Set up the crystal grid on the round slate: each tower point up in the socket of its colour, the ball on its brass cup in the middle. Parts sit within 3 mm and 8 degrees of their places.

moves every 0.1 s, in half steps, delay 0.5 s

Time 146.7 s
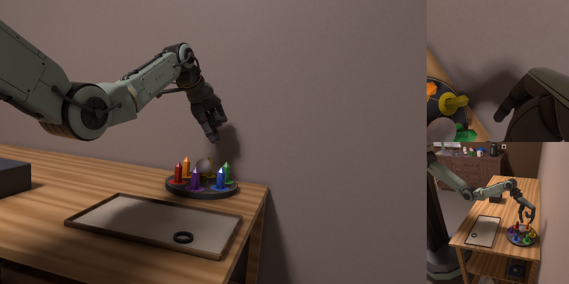C509 R508538485541590486532500595022t520527649i520583650m508553589r487548580e440510390

R500516500m500500501r500500501
hold
hold
hold
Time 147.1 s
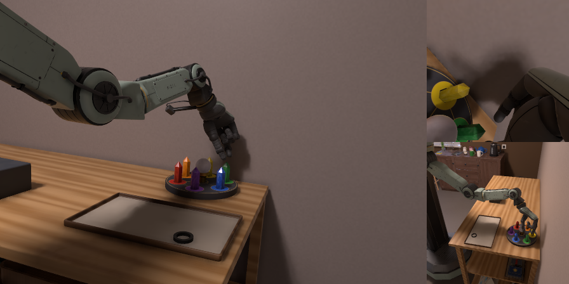C509 R514548486539591484537500593017t520530648i520581650m508552589r487548579e443505391

R499510501
R499518501
R500522500
R500522500t500504499i500499500
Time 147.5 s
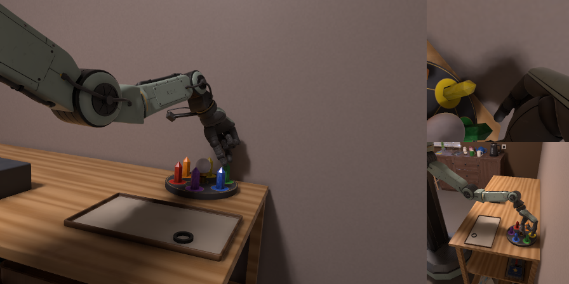C509 R514550486540591485537500593019t520529649i520582650m508552590r487548579e443506391

R500520500t500507499i500496500
R500516500i501492500
Rt500504500i501491500
Rt500503500i501496500
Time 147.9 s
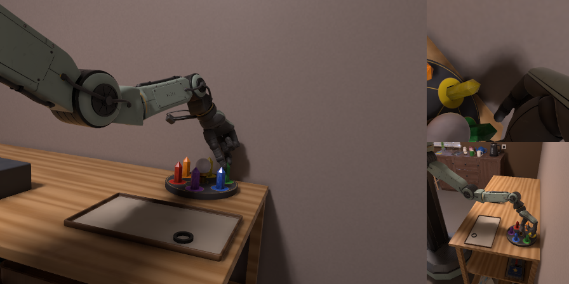C509 R513553487540591484537500593019t520529649i520582650m508552590r487548580e442506391

Ri500496500
Rt500501499i500498499m500500499
Rt500503499i500496499m500500496r500500497
R500500500500498500500r500500496
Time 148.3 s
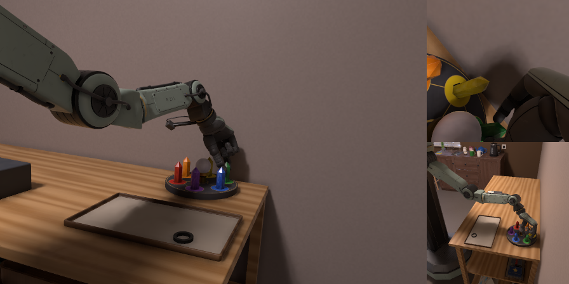C509 R514557487540591484537500593009t520535648i521576650m508552590r487548580e442507390

R499500499500494500500t500505499i500495499m500500496
R499500499500490500500m500500496r500500497
R499500499500488500500m500500496r500500497
R501500499500486500500m500500496r500500497
